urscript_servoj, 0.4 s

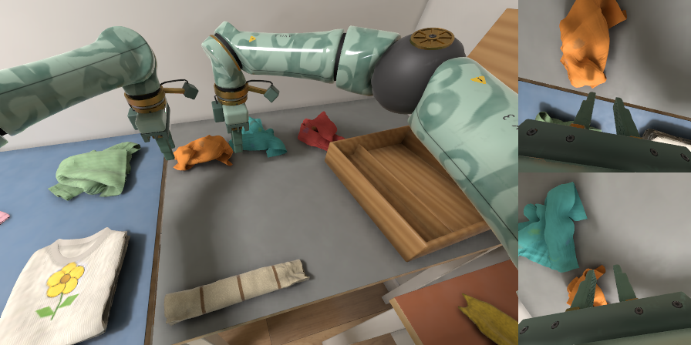R joints 119 11 -104 63 -107 101 110, 642 -69 87, 3 -1 -100, -100 1 -3, 30. L joints 112 15 -91 64 127 -110 -6, 654 96 89, 6 0 -100, -100 0 -6, 31. Torso joints 178. Base. Head -14 46. Camera 221 -20 410, 68 -17 -72, -25 -97 0
servoj([2.0704, 0.1847, -1.8177, 1.0986, -1.8685, 1.7685, 1.9122]) # right
rq_move(186) # right
servoj([1.9502, 0.2588, -1.5858, 1.1085, 2.2208, -1.9176, -0.1040]) # left
rq_move(184) # left
set_torso([0.178])
set_base([0.000, 0.000, 0.0000])
set_head([-0.2509, 0.7982])

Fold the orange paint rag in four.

servoj([2.0227, 0.1830, -1.8068, 1.0801, -1.8882, 1.7493, 2.1279]) # right
servoj([1.9178, 0.2429, -1.6054, 0.9903, 2.2272, -1.9116, -0.0557]) # left
set_base([0.000, 0.000, 0.0001])
set_head([-0.2481, 0.7993])
